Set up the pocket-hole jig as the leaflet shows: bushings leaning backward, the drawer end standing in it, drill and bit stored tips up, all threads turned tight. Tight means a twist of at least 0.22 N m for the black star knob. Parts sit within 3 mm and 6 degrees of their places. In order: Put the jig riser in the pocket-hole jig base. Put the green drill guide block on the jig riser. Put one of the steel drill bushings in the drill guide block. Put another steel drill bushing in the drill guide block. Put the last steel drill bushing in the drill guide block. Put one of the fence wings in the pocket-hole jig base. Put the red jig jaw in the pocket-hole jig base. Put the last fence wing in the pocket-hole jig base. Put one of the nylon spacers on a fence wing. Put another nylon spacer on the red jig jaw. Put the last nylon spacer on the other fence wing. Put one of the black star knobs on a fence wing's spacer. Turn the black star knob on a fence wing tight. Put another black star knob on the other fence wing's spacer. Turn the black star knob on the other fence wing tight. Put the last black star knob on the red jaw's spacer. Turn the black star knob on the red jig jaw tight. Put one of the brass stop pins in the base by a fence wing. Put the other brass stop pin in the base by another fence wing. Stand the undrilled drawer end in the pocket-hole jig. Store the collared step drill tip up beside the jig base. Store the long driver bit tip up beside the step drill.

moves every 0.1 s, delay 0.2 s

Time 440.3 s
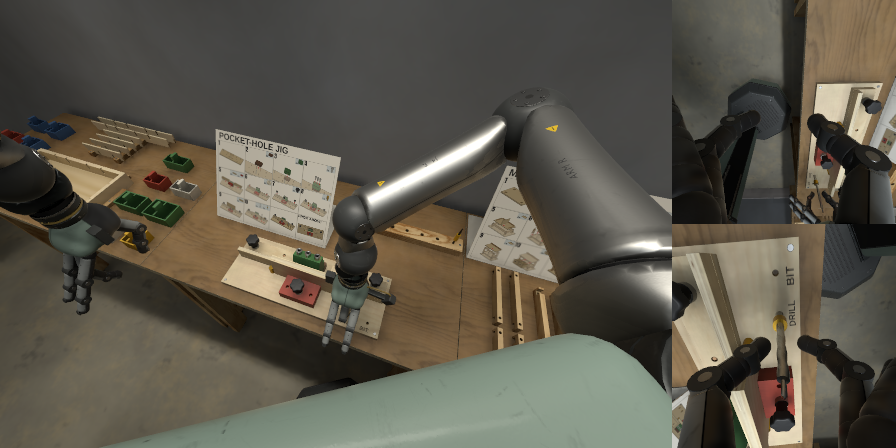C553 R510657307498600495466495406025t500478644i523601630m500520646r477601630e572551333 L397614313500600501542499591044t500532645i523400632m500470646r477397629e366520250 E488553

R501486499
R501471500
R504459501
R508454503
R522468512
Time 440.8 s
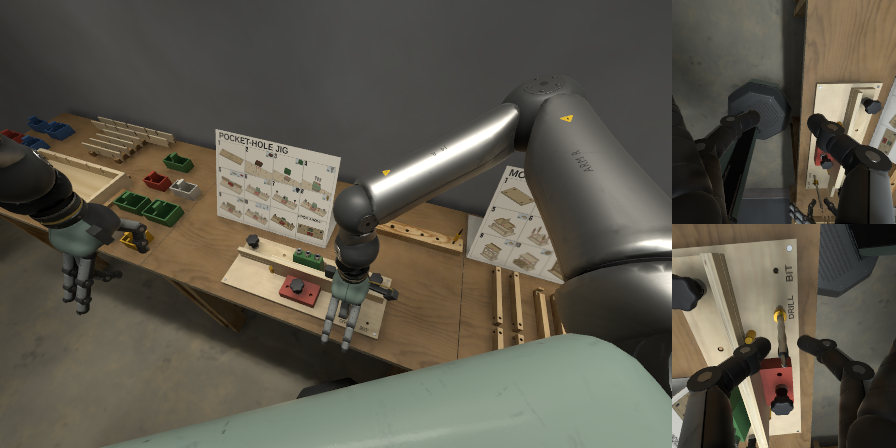C553 R510648307498600495466495406025t500478644i523603629m500520646r477603629e573547332 L397614313500600501542499591044t500532645i523400632m500470646r477397629e366520250 E488553

R538491523e543490486
R546502529500500500500
R547504530501500500500
R546504529
R546504529501500499500
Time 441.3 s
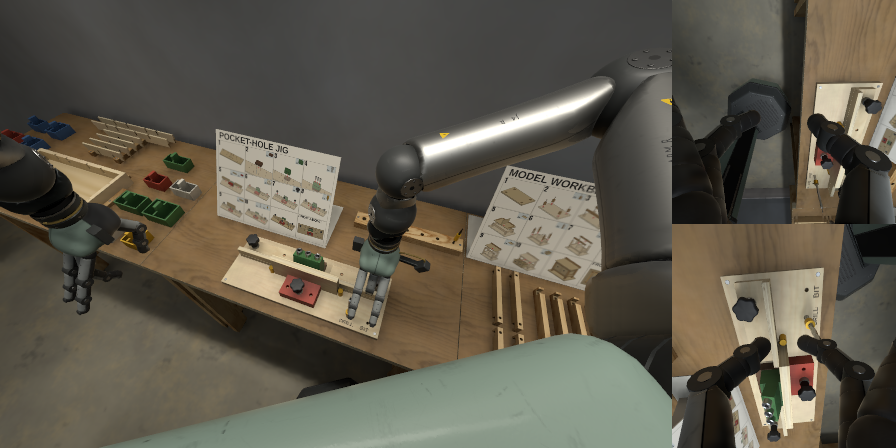C553 R526638318498600495466495406025t500478644i523603629m500520646r477603629e592538326 L397614313500600501542499591044t500532645i523400632m500470646r477397629e366520250 E488553

R545503528e534501478
R545503529501500499500e529500479
R546503530502500499500e527503479
R546504529e522504481
R545504529e519503483
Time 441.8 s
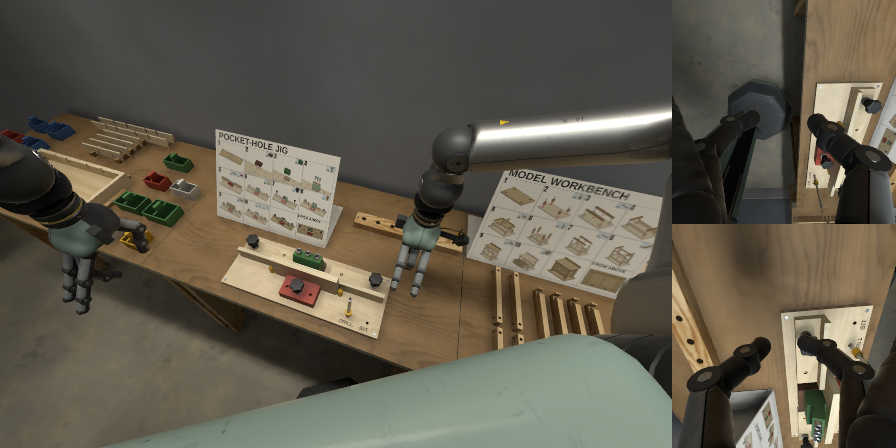C553 R551641334499600496466496406025t500478644i523603629m500520646r477603629e613540313 L397614313500600501542499591044t500532645i523400632m500470646r477397629e366520250 E488553

R545503529e513503487
R546503530502500499500e512503488
R546504529e509503491
R545504529e504502496
R543503528
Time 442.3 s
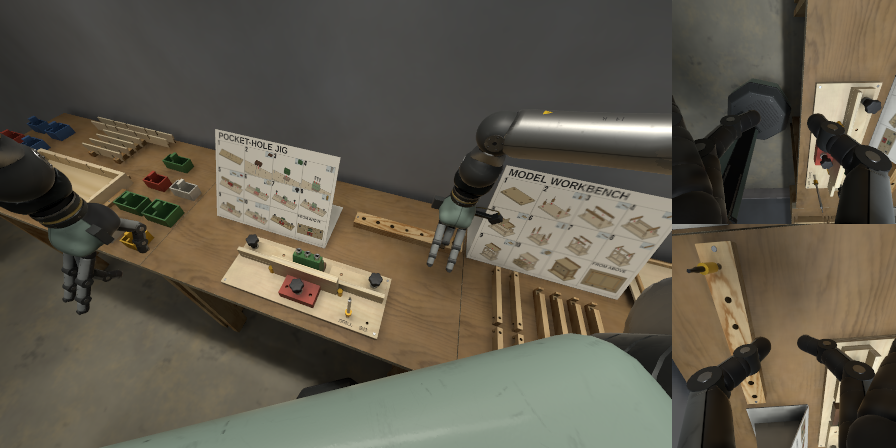C553 R577643351499600498466498406025t500478644i523603629m500520646r477603629e623541304 L397614313500600501542499591044t500532645i523400632m500470646r477397629e366520250 E488553

R537507524
R528512517501500499500
R516509509
hold
hold
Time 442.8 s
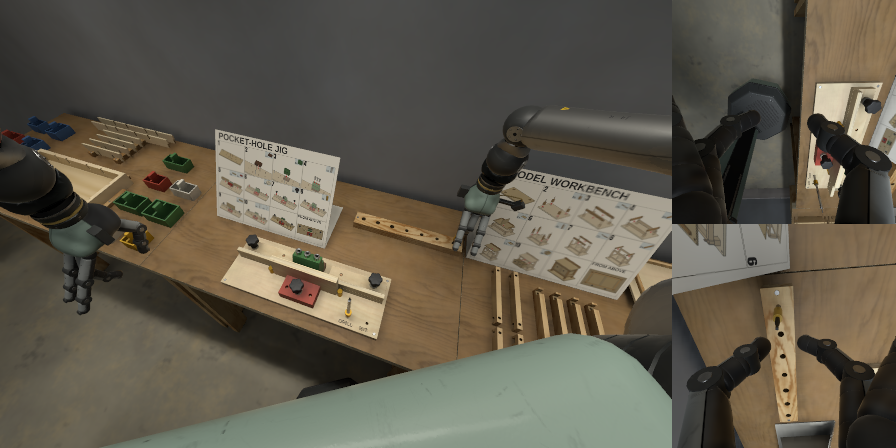C553 R597648363499600499466498406025t500478644i523603629m500520646r477603629e624544303 L397614313500600501542499591044t500532645i523400632m500470646r477397629e365520250 E488553

hold
hold
hold
hold
R499500500
hold
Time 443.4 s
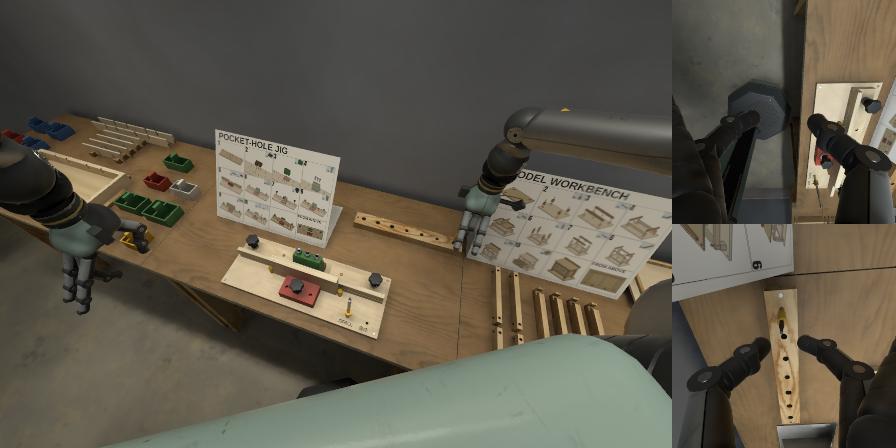C553 R597648364500600499466499406025t500478644i523603629m500520646r477603629e624544303 L397614313500600501542499591044t500532645i523400632m500470646r477397629e366520250 E488553

hold
hold
R501507498501500500500
R503517499
R502523499501500500500e498513504
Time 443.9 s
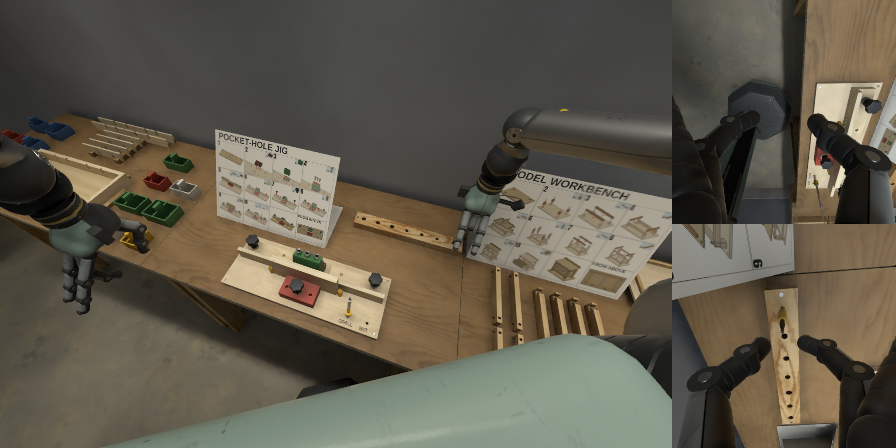C553 R597648364500600499466499406025t500478644i523603629m500520646r477603629e624544303 L397614313500600501542499591044t500532645i523400632m500470646r477397629e366520250 E488553

R500524499
R500523498
R500519499
R500511498
R500503499
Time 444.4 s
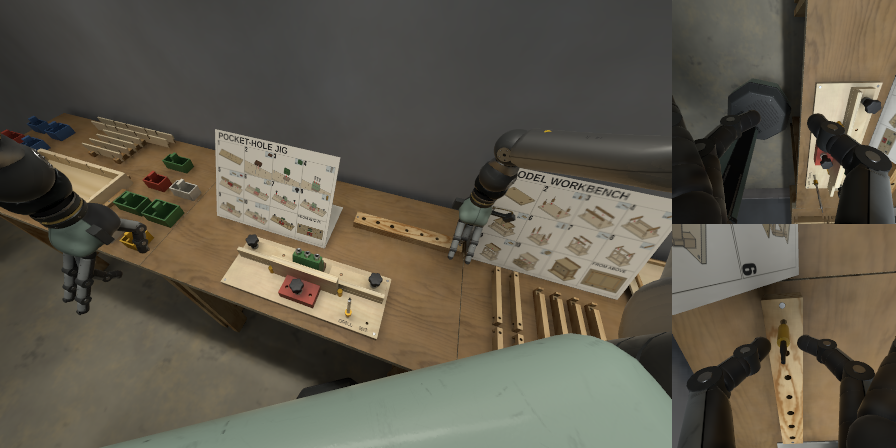C553 R598661364500600500466500406025t500478644i523603629m500520646r477603629e623549305 L397614313500600501542499591044t500532645i523400632m500470646r477397629e365520250 E488553

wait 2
Rm500499500
Rt500504500m500496500
hold
Rm500496500
Rt500504500m500496500
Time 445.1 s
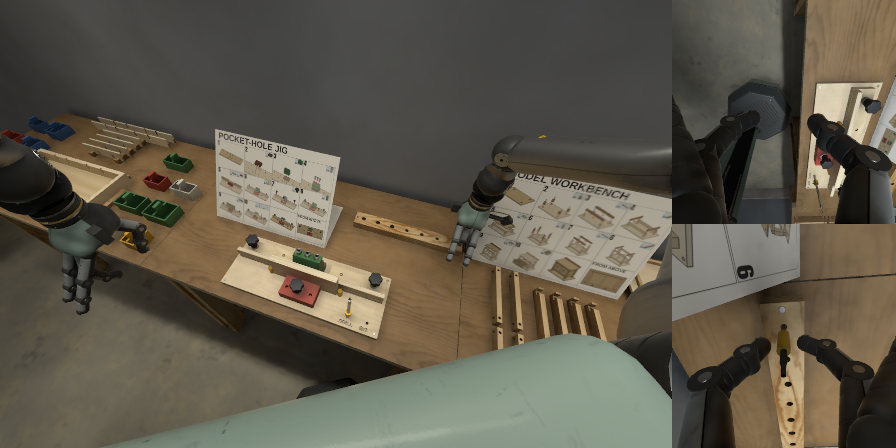C553 R598663364500600500466500406024t500479644i523603629m500520646r477603629e622551306 L397614313500600501542499591044t500532645i523400632m500470646r477397629e366520250 E488553

Rt500504501m500496501
Rm500496501
Rt500504500m500496500
Rt500505500m500494500
Rt500503499m500495498
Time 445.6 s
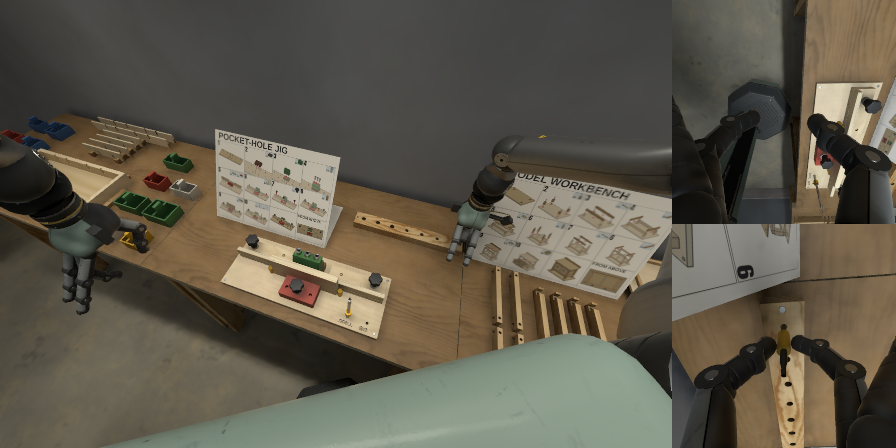C553 R598663364500600500466500406013t500484645i523603629m500514647r477603629e622551306 L397614313500600501542499591044t500532645i523400632m500470646r477397629e366520250 E488553

Rt500507497i500498502m500488495r500496503
Rt500511495i500494505m500482491r500494505
Rt500513494i500492506m500480490r500494505
Ri500493506r500494505
Ri500494505r500494505
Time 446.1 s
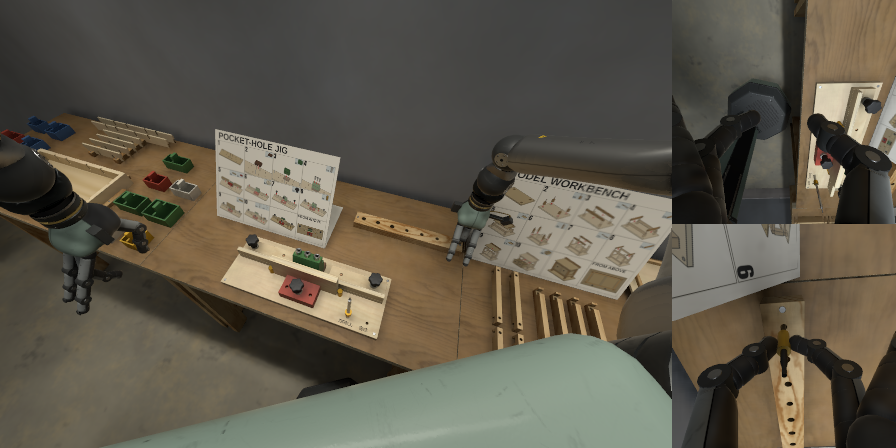C553 R598663364500600500466500406008t500486645i523599632m500512647r477599632e622551306 L397614313500600501542499591044t500532645i523400632m500470646r477397629e366520250 E488553

Ri500493505r500493505
Rr500493504
R499498499r500493504
R499492499i500496502r500493504
R500485499i500496503r500493504
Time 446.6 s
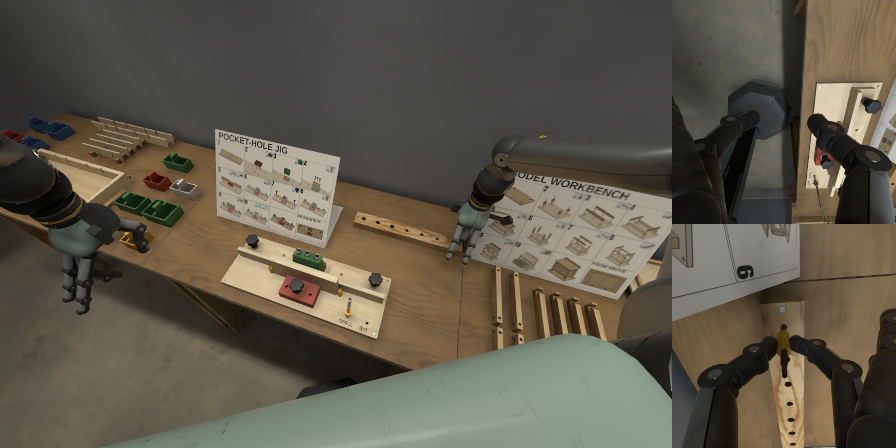C553 R598663364500600500466500406008t500486645i523589640m500512646r477588640e622551306 L397614313500600501542499591044t500532645i523400632m500470646r477397629e366520250 E488553

R500481499i500495503r500493504
R498479496
R488481485i500501499r500496502
R477486472i500501499r500497501
R470492464i500499500
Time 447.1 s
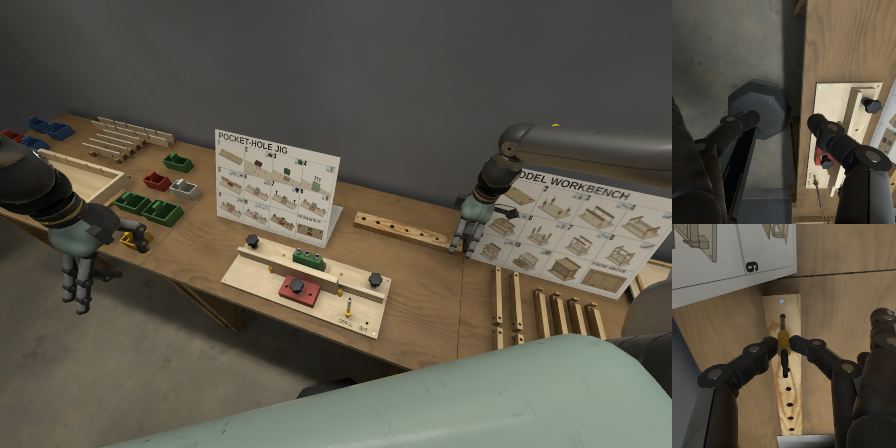C553 R597655363500600501466501406008t500487645i523583643m500512646r477581644e624548303 L397614313500600501542499591044t500532645i523400632m500470646r477397629e365520250 E488553

R465497459
R464500458i500497502
R464500460i500496502e497499503
R462500462e492498510
R460500463i500499500e489499514
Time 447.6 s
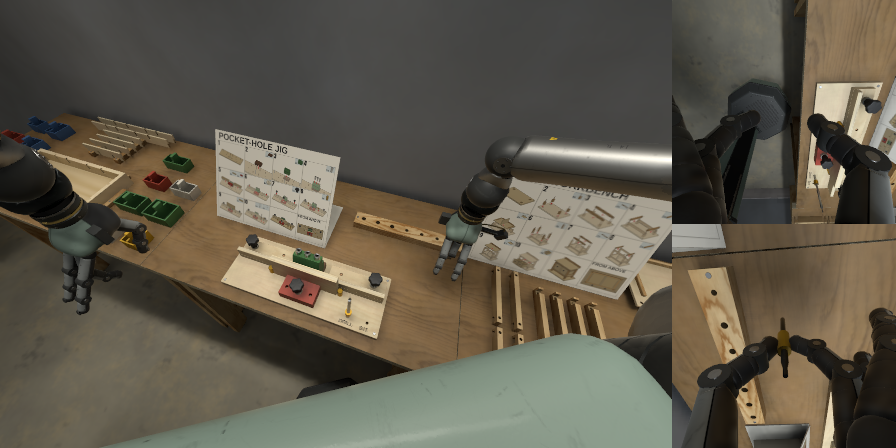C553 R579652343500600501466501406008t500487645i523582643m500512646r477578645e628548299 L397614313500600501542499591044t500532645i523400632m500470646r477397629e366520250 E488553

R459501464499500501500i500499500
R459501466
R457500468i500498501
R456500468e465502532
R457501469e460502532
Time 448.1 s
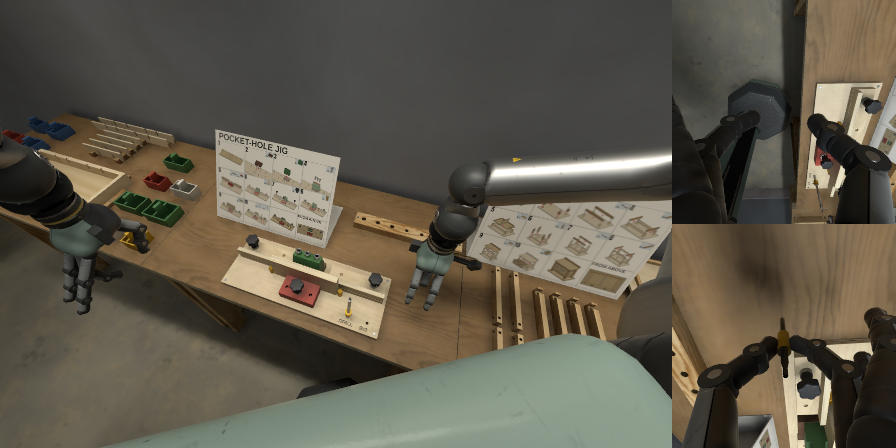C553 R556653324500600500466500406008t500487645i523579645m500512646r477578645e621549307 L397614313500600501542499591044t500532645i523400632m500470646r477397629e366520250 E488553

R456500469e454503533
R456500469
R458502470
R466506475
R477510482
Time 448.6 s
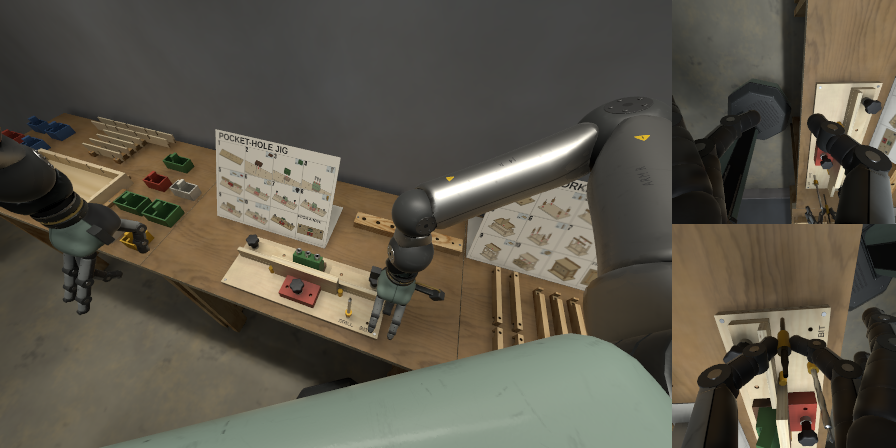C553 R532654307500600500466500406008t500487645i523578645m500512646r477578645e598551324 L397614313500600501542499591044t500532645i523400632m500470646r477397629e366520250 E488553

R488507490
R497502497499500501500
hold
hold
hold
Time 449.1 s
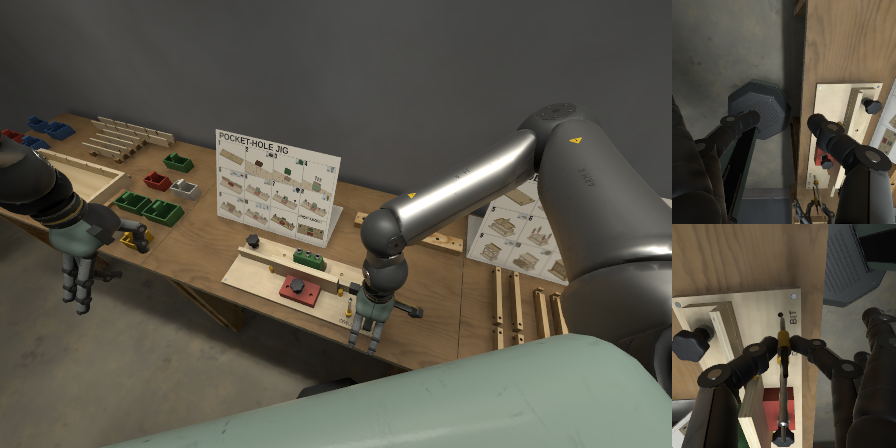C553 R523657301500600499466499406008t500487645i523578645m500512646r477578645e583556330 L397614313500600501542499591044t500532645i523400632m500470646r477397629e366520250 E488553

hold
R501499500
hold
R502500499
hold
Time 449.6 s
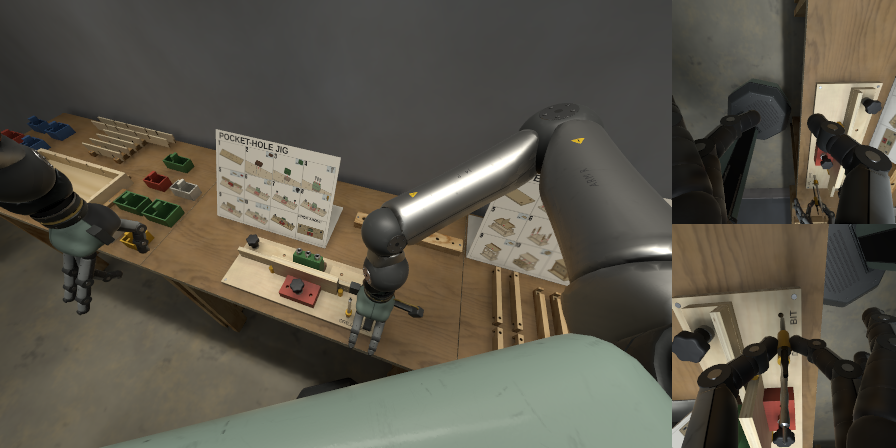C553 R523657302500600499466499406008t500487645i523578645m500512646r477578645e583556330 L397614313500600501542499591044t500532645i523400632m500470646r477397629e366520250 E488553

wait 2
R501500500
R501502500
R501504501499500500500
R502505501499500501500
R502504500499500501500
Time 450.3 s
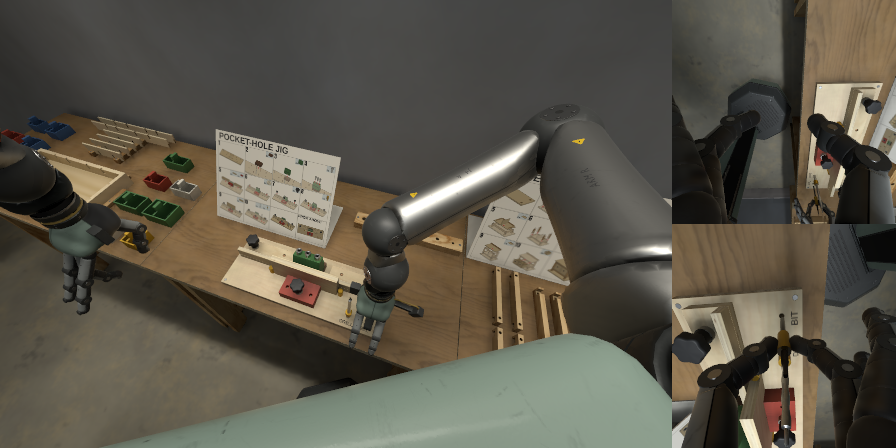C553 R523658302500600499466499406008t500487645i523578645m500512646r477578645e584556330 L397614313500600501542499591044t500532645i523400632m500470646r477397629e366520250 E488553

R501504500
R501504499
R501505499
R501505499
R501504499
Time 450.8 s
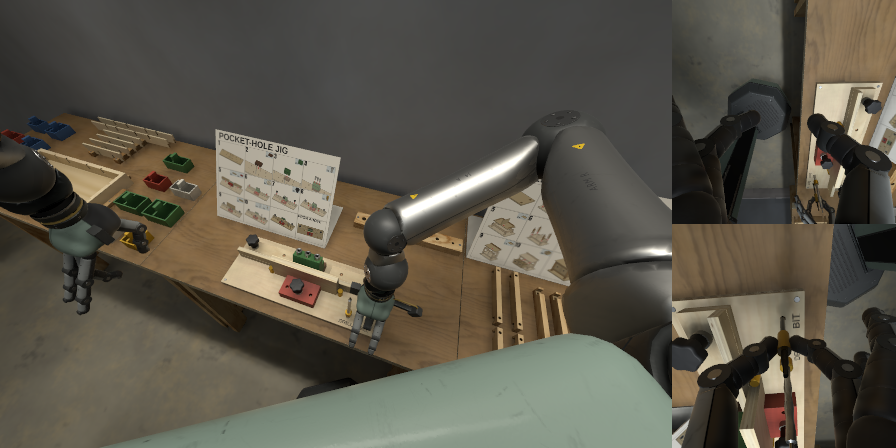C553 R523660302499600498466497406008t500487645i523578645m500512646r477578645e585558329 L397614313500600501542499591044t500532645i523400632m500470646r477397629e366520250 E488553

R501504499
R500504499
R500504499
R501504499
R501504499
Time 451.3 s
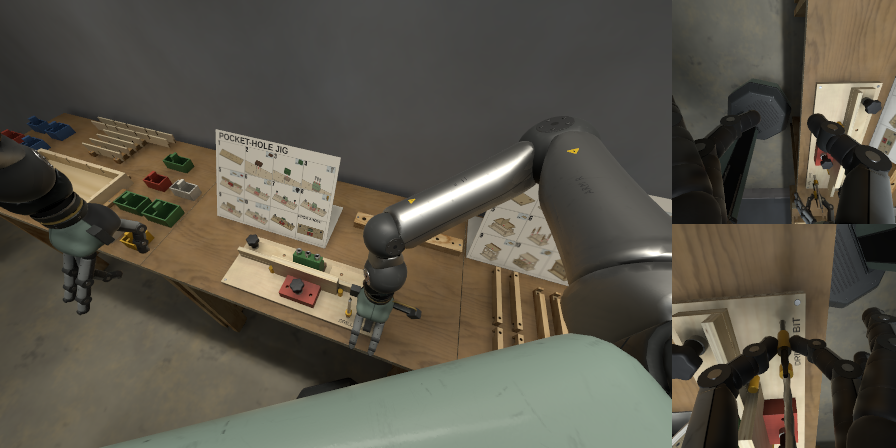C553 R523663302499600498466497406008t500487645i523578645m500512646r477578645e585560329 L397614313500600501542499591044t500532645i523400632m500470646r477397629e366520250 E488553

hold
R501499499
hold
hold
hold
